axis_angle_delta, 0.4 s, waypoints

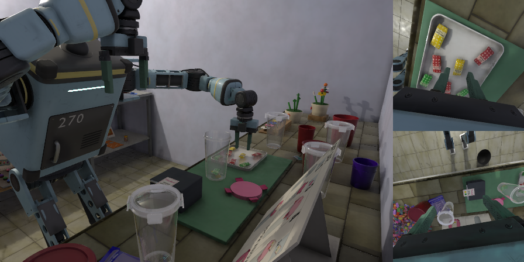R 423 -92 367, 0 0 -100, 0 100 0, 110. L 561 434 66, 1 -1 -100, 100 10 1, 40. Base. Camera 898 -572 450, -47 83 -29, 87 50 2

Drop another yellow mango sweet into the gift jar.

right position: 0.0 0.0 0.0
left position: 0.0 0.0 -3.5; rotation: 0.08 -0.05 -1.00 0.5
base: 0.0 0.0 0.0
